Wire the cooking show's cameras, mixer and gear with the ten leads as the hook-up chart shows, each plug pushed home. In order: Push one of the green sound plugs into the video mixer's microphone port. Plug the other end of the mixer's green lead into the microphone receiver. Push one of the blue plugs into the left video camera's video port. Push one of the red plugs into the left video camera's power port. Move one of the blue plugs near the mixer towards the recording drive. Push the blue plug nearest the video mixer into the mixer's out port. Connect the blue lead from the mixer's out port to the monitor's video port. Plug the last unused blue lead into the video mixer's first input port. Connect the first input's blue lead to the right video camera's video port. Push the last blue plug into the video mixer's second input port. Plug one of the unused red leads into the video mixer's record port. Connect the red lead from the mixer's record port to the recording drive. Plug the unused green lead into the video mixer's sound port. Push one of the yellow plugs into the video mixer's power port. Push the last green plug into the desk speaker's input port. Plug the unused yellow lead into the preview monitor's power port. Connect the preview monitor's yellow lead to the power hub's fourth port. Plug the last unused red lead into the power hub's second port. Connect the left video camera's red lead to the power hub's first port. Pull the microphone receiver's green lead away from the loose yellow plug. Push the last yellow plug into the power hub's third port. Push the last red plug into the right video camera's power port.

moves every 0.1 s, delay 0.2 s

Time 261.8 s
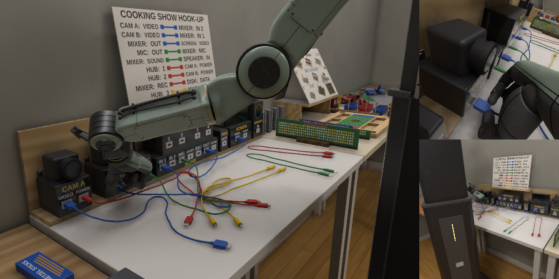C516 R442596465470594518552500585005t522539629i524572631m508554576r487552567e527512420

hold
hold
hold
R496499502
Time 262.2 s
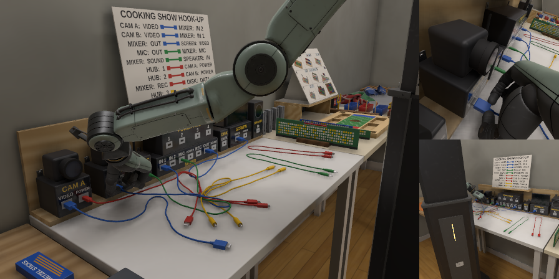C516 R442596466470594519552500585005t522539629i524572631m508554576r487552567e526511421

R495499503
R493499504
R491499505
R490498505
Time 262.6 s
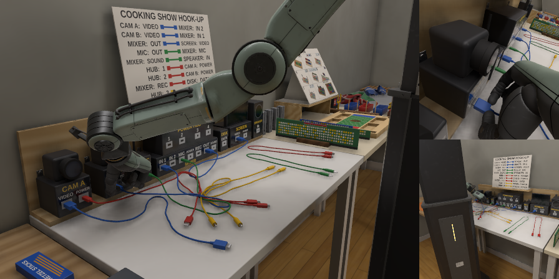C516 R442596466470594519552500585005t521539629i524572631m508554576r487552567e525511421

R491497505
R492498504t505523487i505477485
hold
R494499503
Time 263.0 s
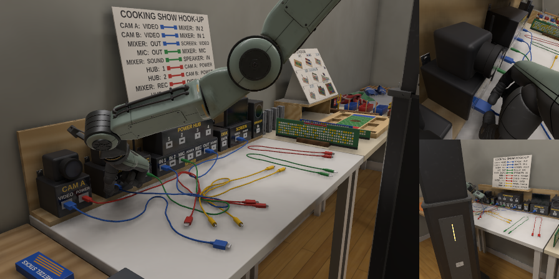C516 R440595467470594519552500585005t520539629i524572631m508554576r487552567e523509421

hold
hold
hold
hold
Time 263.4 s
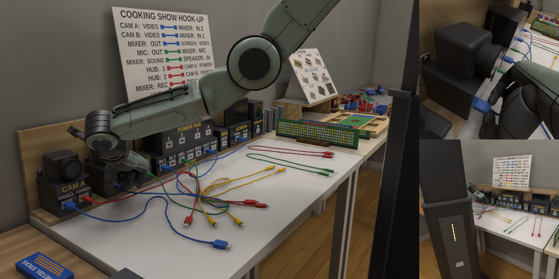C516 R440595467470594519552500585005t520539629i524572631m508554576r487552567e522509421

Rt504518491i504482490
R495499503t501506497i501493497
R497500502t500499500i500501500
R498500501
R499499500t501499500i500501500
R501499500t501499500i500501500
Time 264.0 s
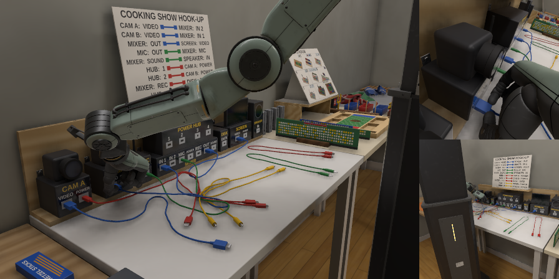C516 R440595467470593519552500585006t520538628i524573631m508554576r487552567e523509421

R503495498t501497500i500503500
R505491496t501493501i499508499m500499504r500498504
R510487492500499500500t501494500i499506499m500500507r500498506
R515485490500496500500t501498500m500500507r500499506
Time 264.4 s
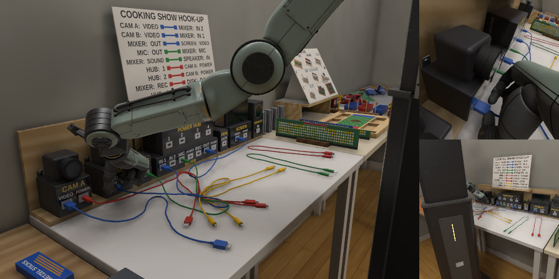C516 R441594466470593519552500585010t521535628i524575631m508554576r487552567e525511421

R516486489500491500500m500500507r500499507
R515489489500486500500m499499506r500499506
R515490489500483500500m499499505r500498505
R515490489500479500500t501501500r500499503
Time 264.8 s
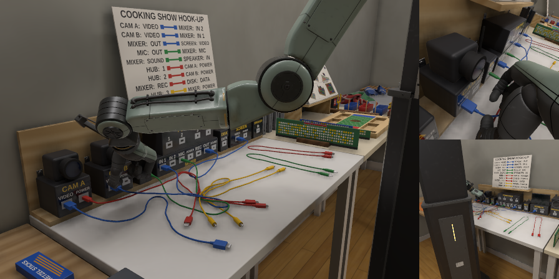C516 R446587462468594515544500590016t522532629i523580631m508553585r487550576e537519419

R515490489500475500500
R516490489500472501500
R518489488499469501500
R518489487499469501500
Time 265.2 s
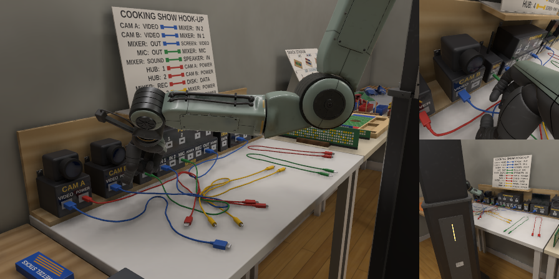C516 R453583456465594503511500599015t522533629i523581631m507552589r487548580e557527418

R517491488500470501500
R515495489500471501500
R514497489499473501500
R514499489499475500500
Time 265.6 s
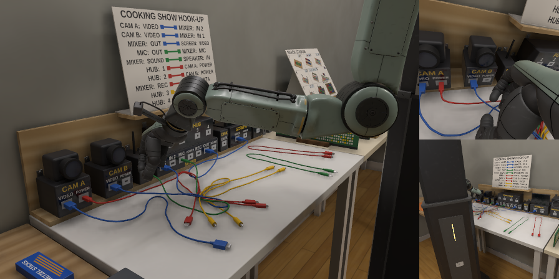C516 R461579450467594487464501593015t522533629i523581631m507552589r487548580e577530417

R514500490500475500500
R513500490500476501500
R513500490499476501500
R512500490499475500500
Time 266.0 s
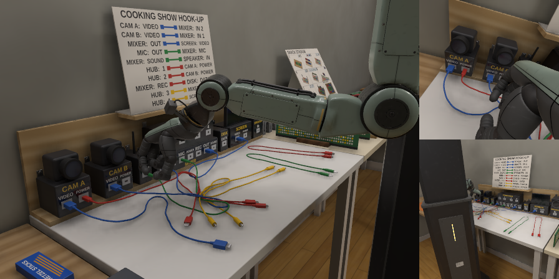C516 R467578445475594475431501572015t522533629i523581631m507552589r487548580e587531416

R513501489499475500500
R513500489499474500500
R515500488499471499500
R516500486499469499500
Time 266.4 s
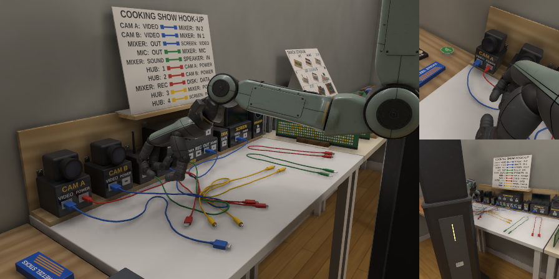C516 R473578439486593467409501541015t522533629i523581631m507552589r487548580e589531414

R517501485499467499500
R517501485500466499500
R517501484500466499500
R517503484499466498500
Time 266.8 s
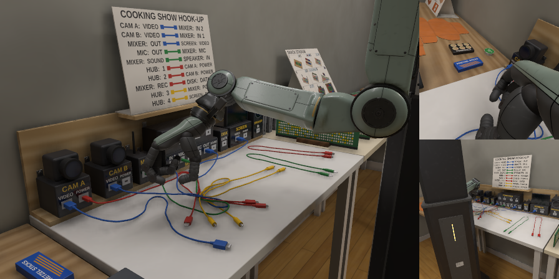C516 R481578433503593464400501494015t522533629i523581631m507552589r487548580e585531416

R518507484499466498500
R518511483499466498500
R518515483500466498500
R518517483500466498500
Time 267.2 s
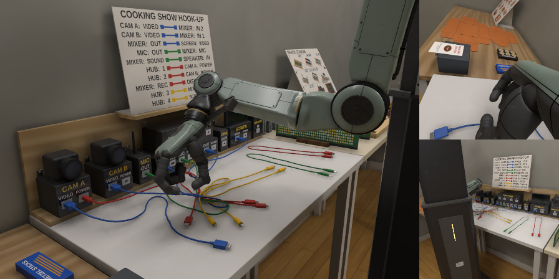C516 R490580426521593471416502445015t522533629i523581631m507552589r487548580e577530421

R518519483500466498500
R517519484500468499500
R514521487500474499500
R511523491500482499500
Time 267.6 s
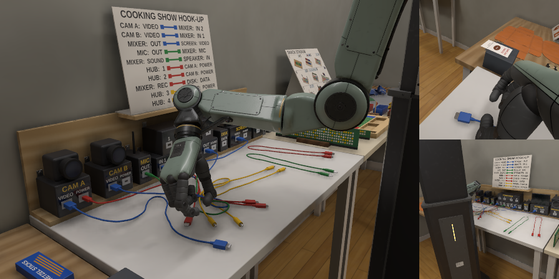C516 R498588419534593486455502411015t522533629i523581631m507552589r487548580e568529423

R506520496500490499500
R502514499
R500508500
hold
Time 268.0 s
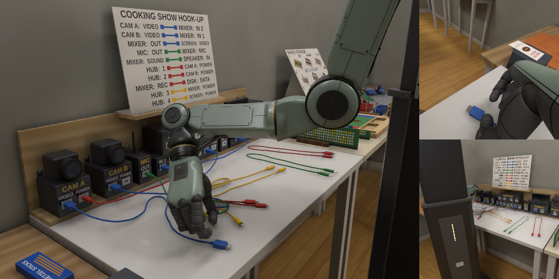C516 R502597416537593494477503403015t522533629i523581631m507552589r487548580e563528423

hold
R502504499
R504509499
R505512499
